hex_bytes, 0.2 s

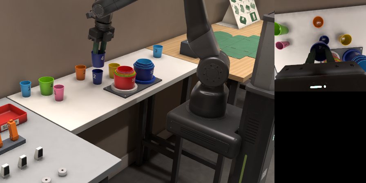R -134 528 1483, -13 99 10, 62 0 79, 31. Base. Camera 1478, 3 42 91, 100 -6 0

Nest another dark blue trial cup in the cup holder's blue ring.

6E3A0976B800800800B0B800800800
